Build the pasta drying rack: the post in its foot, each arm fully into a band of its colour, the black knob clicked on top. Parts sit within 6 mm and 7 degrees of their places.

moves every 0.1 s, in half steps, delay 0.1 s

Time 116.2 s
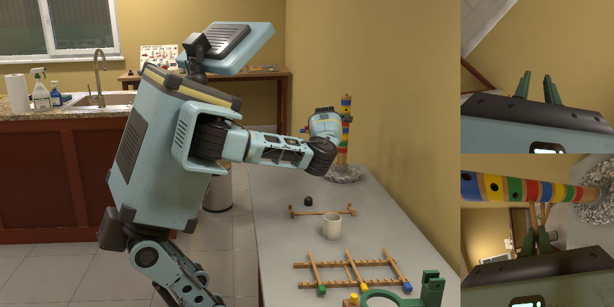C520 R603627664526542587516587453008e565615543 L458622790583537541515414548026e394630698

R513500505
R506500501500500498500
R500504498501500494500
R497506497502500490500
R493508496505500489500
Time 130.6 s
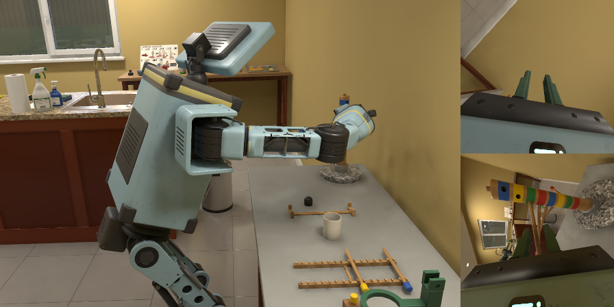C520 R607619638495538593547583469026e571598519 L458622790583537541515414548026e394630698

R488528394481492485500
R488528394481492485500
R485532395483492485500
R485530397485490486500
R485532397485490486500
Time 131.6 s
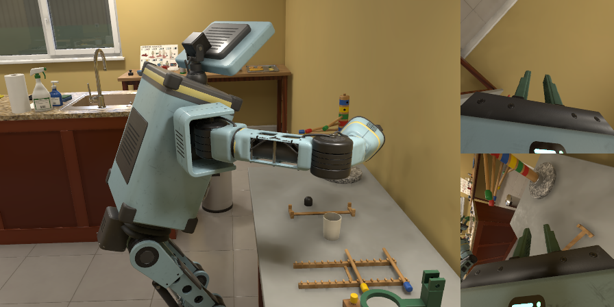C520 R599636581495564576573554459026e557594475 L458622790583537541515414548026e394630698

R484538401489486487500
R484540401489486487500
R484538401491486487500
R484540401491484485500
R484540401491484485500
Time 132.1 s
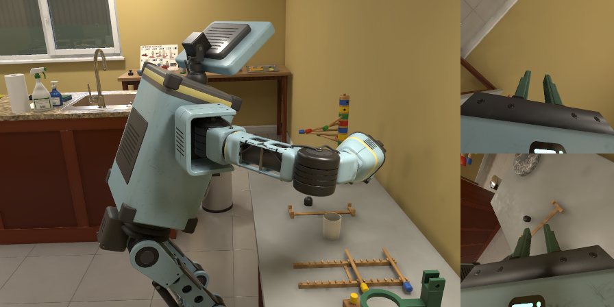C520 R595646556495571570584542464026e544596460 L458622790583537541515414548026e394630698

R484542401491484485500
R485542403491484485500
R485544403491482485500
R487544404492480483500
R487546404492480482500
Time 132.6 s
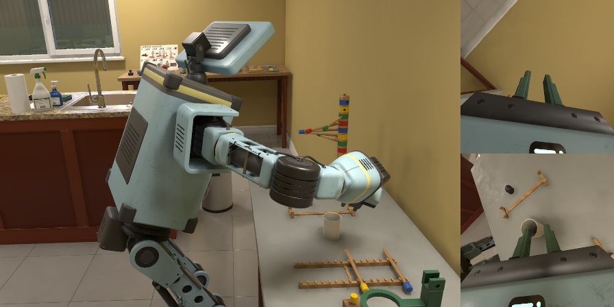C520 R590658530495577563593526476026e531596450 L458622790583537541515414548026e394630698

R489546402494480482500
R489546404494480482500
R490546409497480481500
R491546413497480481500
R493536428496482483500e481502493
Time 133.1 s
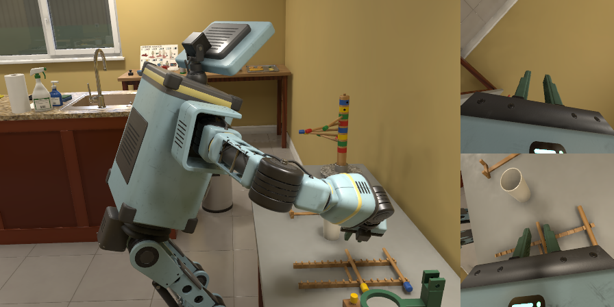C520 R587671502498581558600506494026e522594445 L458622790583537541515414548026e394630698

R496526450497486487500e486504497
R498514475e494502500
R501502494e500500502
Re500500502
hold
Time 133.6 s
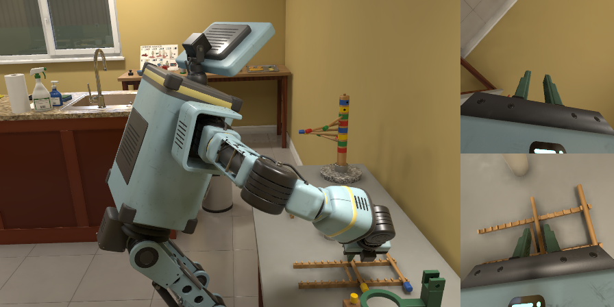C520 R587675495500582557600500501026e520595444 L458622790583537541515414548026e394630698

R500500500
R500504502
R498514508
R499526514500498500500
R499532514
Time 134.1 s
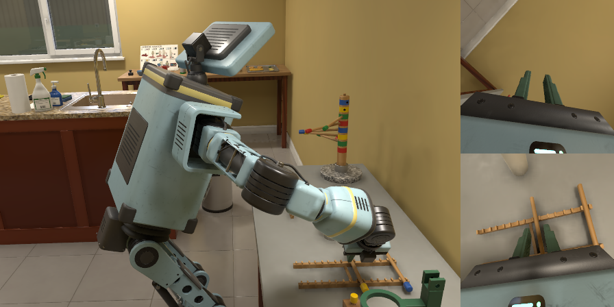C520 R586677496499582557600500501026e522596445 L458622790583537541515414548026e394630698

R498532508
R499530504
R498526500
R500516500
hold
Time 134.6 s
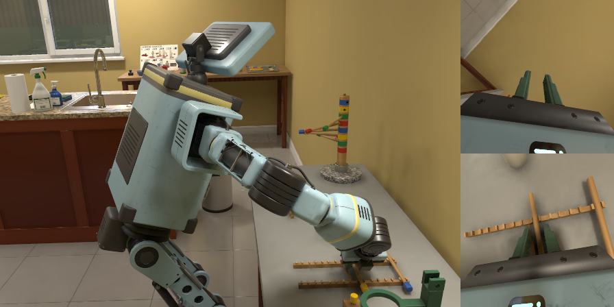C520 R586685497499582557600500501027e525597447 L458622790583537541515414548026e394630698

R500502500
R500502500500500500473
hold
hold
hold
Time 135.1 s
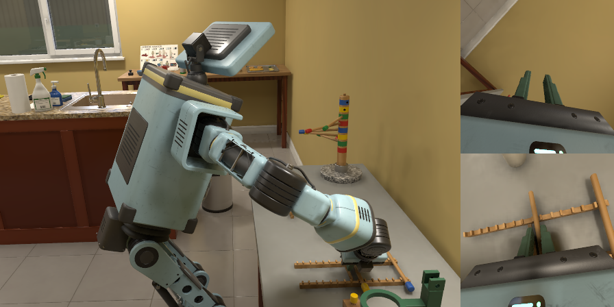C520 R586685497499582557600500501009e525597447 L458622790583537541515414548026e394630698

hold
hold
R501478502
R506456508500502498500
R521446532501508494500
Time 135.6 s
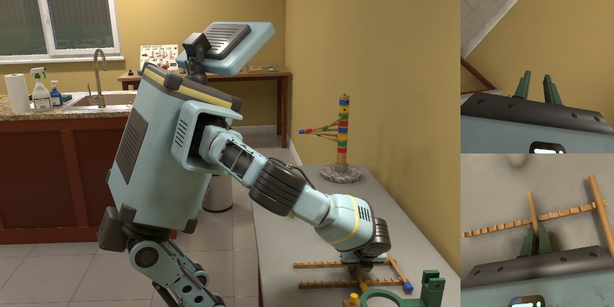C520 R587682498499582557600500501008e523596446 L458622790583537541515414548026e394630698

R534446560501514490500
R539448582501516488500
R539448590501516486500
R536448594501514486500
R531450597501512488500
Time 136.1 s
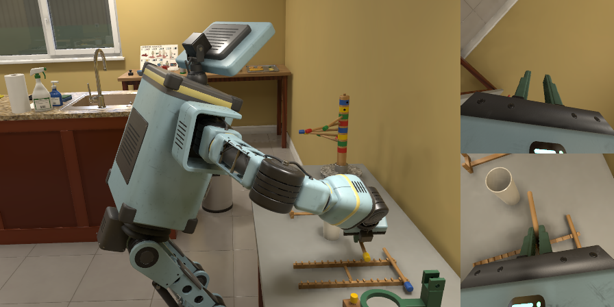C520 R595667516515581557599490488008e526596447 L458622790583537541515414548026e394630698

R529452598501512488500
R525452597499510487500e547498526
R521452598499508487500
R520452600499508489500
R516458599498508491500
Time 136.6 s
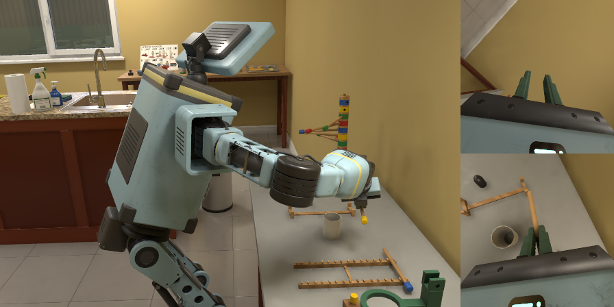C520 R602654543529579555596479480008e540596456 L458622790583537541515414548026e394630698

R516454599499506489500
R516454599499504489500
R514456600499502489500e561486569
R512456600498502491500
R512454600498502491500
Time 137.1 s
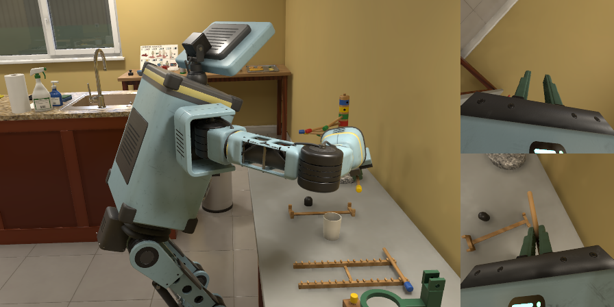C520 R607641573539576551592469476008e556593473 L458622790583537541515414548026e394630698

R512456600498500491500
R514456600496500491500
R514454600496498491500e540474597
R512454600496498491500e530470592
R512454600499496489500e524474595
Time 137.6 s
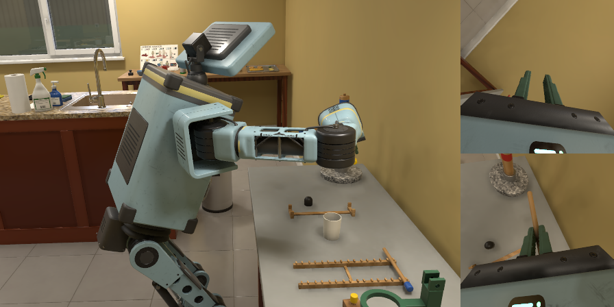C520 R610628601545575549589461478008e568588498 L458622790583537541515414548026e394630698

R514454600499496489500
R514454598498494491500
R514454598498494493500
R514452598498494491500
R516454593498494491500
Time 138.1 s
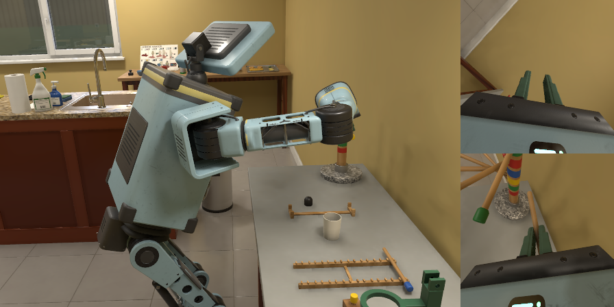C520 R614615628548572550587454484008e570582525 L458622790583537541515414548026e394630698

R514462576498494493500
R509472554500496494500
R506486526499498496500
hold
hold
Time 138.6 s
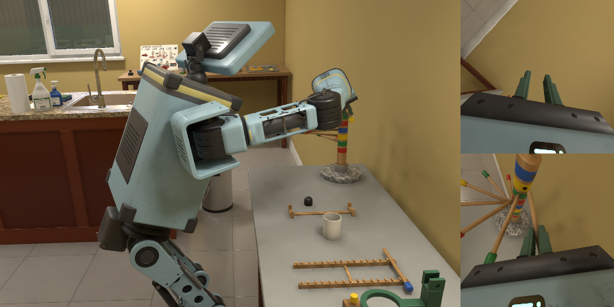C520 R616609640549571551586450487008e568579538 L458622790583537541515414548026e394630698

hold
R498508510500498500500
R496514517498496501500
R498514518
R502510515
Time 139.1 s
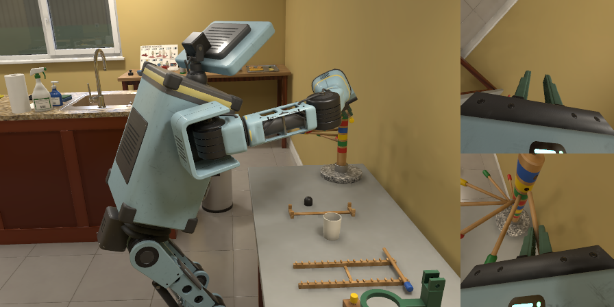C520 R616611643548572551586450489008e568581541 L458622790583537541515414548026e394630698

R505510514
R505508514
R503504513
R501502513
R500500515
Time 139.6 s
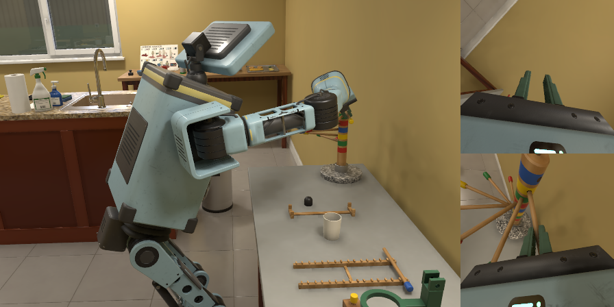C520 R617613646548571551586450489008e567582545 L458622790583537541515414548026e394630698

R500500515
hold
R500500506
hold
hold
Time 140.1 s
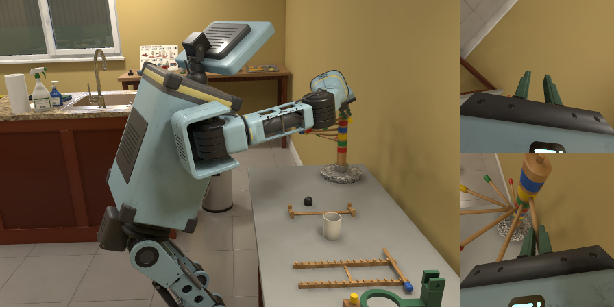C520 R617613649548572551586450489009e566582548 L458622790583537541515414548026e394630698

hold
hold
hold
R502500509498500500500
R503500519
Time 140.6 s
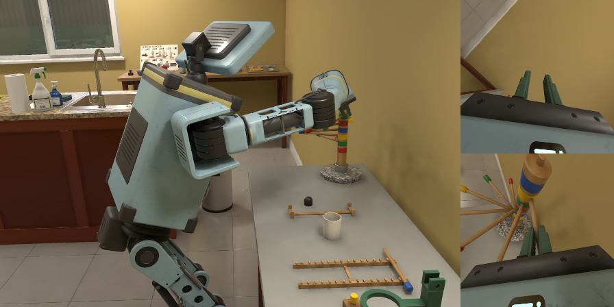C520 R617612650548572550586450490009e566581549 L458622790583537541515414548026e394630698

R502498525
R502498523
R501500513
hold
R500504502504498499500
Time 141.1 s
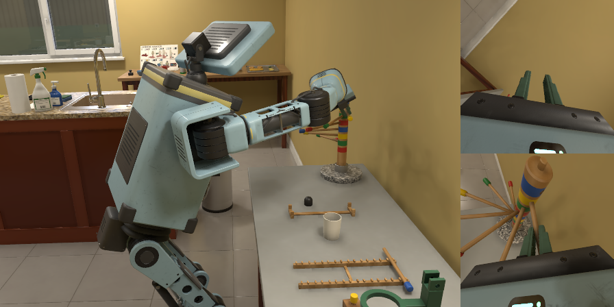C520 R617612653548572550586450489008e564582554 L458622790583537541515414548026e394630698

R497506495509498498500
R496510491513500499500
R497510489510500501518
hold
hold
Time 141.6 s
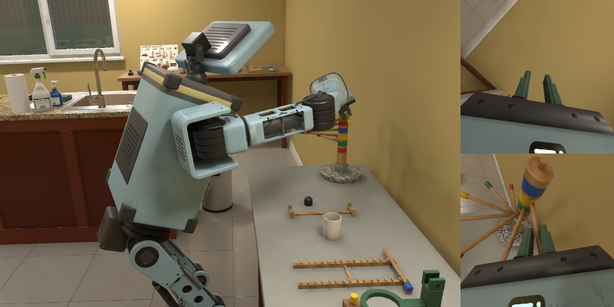C520 R617614651548568555586450486027e566584547 L458622790583537541515414548026e394630698

R500500500502500500500
R500500498
hold
hold
hold
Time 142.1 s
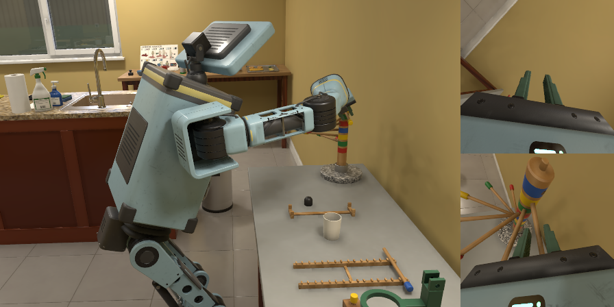C520 R617614651548568556586450486027e567584547 L458622790583537541515414548026e394630698

hold
hold
hold
R487482486e504484483
R475466469e508468461
R471458450500498502500e510468443
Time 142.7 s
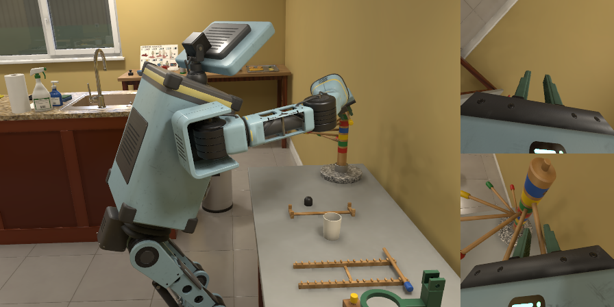C520 R615612649548567556586450486027e567581543 L458622790583537541515414548026e394630698

R473462435500498506500
R478474416499496510500
R482486399499496512500
R490502390499496512500
R495516389500494515500
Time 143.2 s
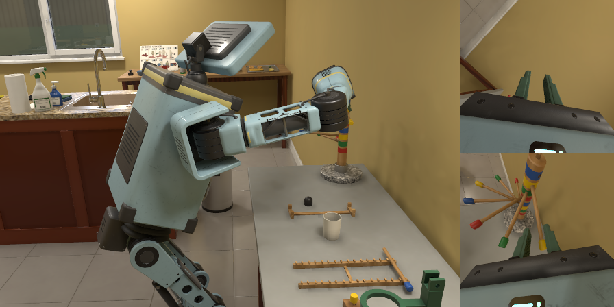C520 R609604627542570557589456488027e570578518 L458622790583537541515414548026e394630698

R498532392499494514500
R504538396499496512500
R507546397499496512500
R509548399499496512500e475524411
R508552401499498510500
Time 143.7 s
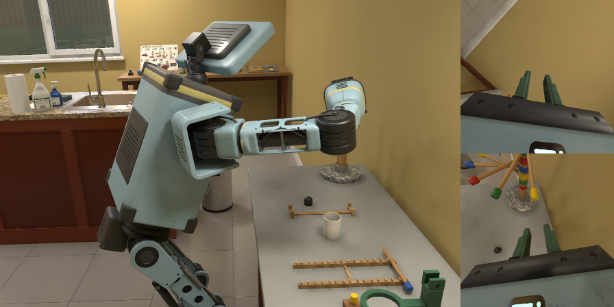C520 R610614598532575558594467492027e566586492 L458622790583537541515414548026e394630698

R508554403499498510500
R509556405498496510500
R511558406498496510500
R511560406499498510500
R511560406499498510500
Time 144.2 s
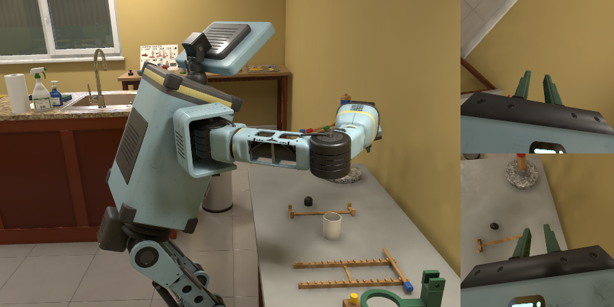C520 R612629572523578559597475495027e556594474 L458622790583537541515414548026e394630698

R509560405499498510500
R509560407498498510500
R509560407498498510500
R509560407498498508500
R507560405500498508500
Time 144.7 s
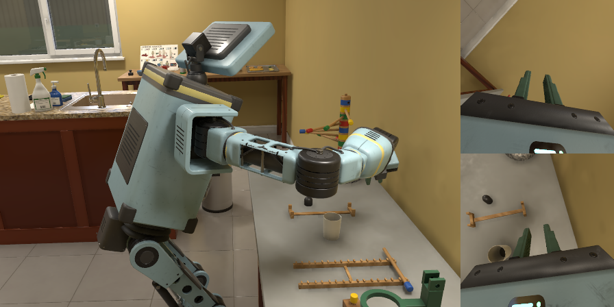C520 R615645547515580558599484497027e547598463 L458622790583537541515414548026e394630698

R505560406499498510500e477502478
R505558406498498510500
R505556404498498508500
R502558403498498510500
R500556403498498510500
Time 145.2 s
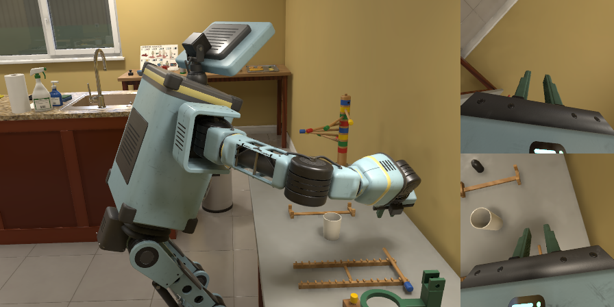C520 R616661521507581558600492499027e542600459 L458622790583537541515414548026e394630698

R499552405498498508500
R498548409498498508500
R498538425498498508500
R497528446499498506500
R499514473
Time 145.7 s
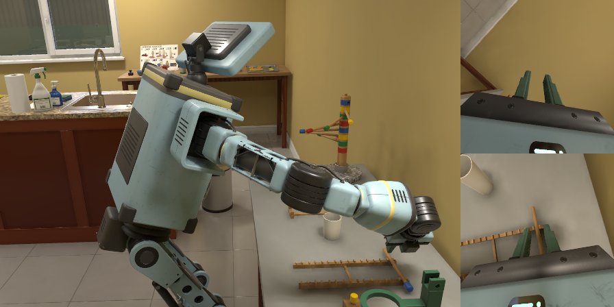C520 R616674496500582558600500501027e543604459 L458622790583537541515414548026e394630698

hold
R500500500
hold
R500502502
R499514510
R496526516
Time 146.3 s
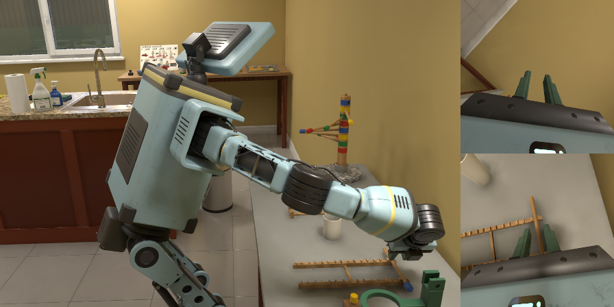C520 R615676496500582557600500501027e543605460 L458622790583537541515414548026e394630698

R497532514
R498532508
R499530504
R500526500
R500514500
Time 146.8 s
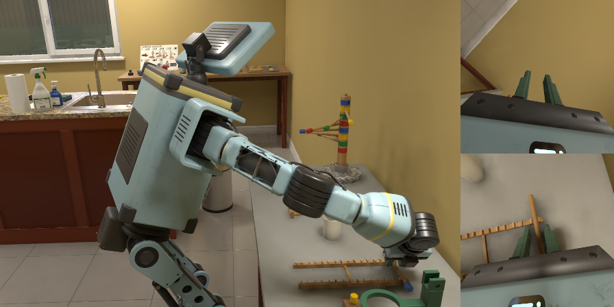C520 R615684498499582557600500501027e545608462 L458622790583537541515414548026e394630698

hold
hold
R500500500500500500473
hold
hold
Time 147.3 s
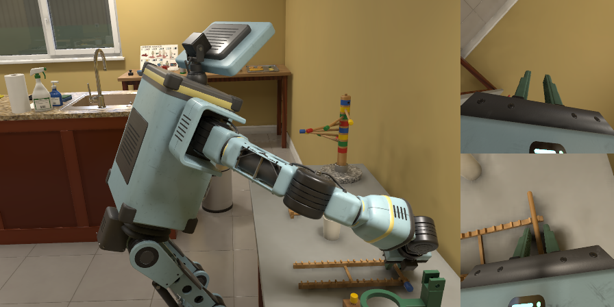C520 R615685498500582557600500501011e545608462 L458622790583537541515414548026e394630698

hold
hold
hold
R500478500
R502454500
R509434506500502494500
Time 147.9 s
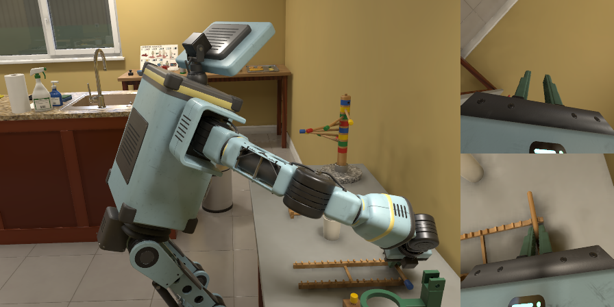C520 R615680498500582557600500501008e544606461 L458622790583537541515414548026e394630698

R515422516501502488500
R522410520500504484500
R525402523499504481500
R525398525499504481500
R525398525501504482500
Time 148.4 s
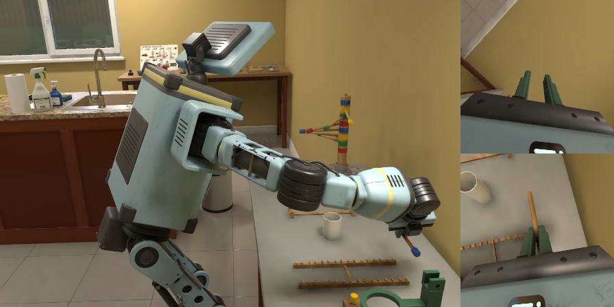C520 R621653504516581556599483497008e538599455 L458622790583537541515414548026e394630698

R527396523501506482500e492474492
R527396523499506481500
R527396523499504479500
R525398525499504481500
R527398525499504481500
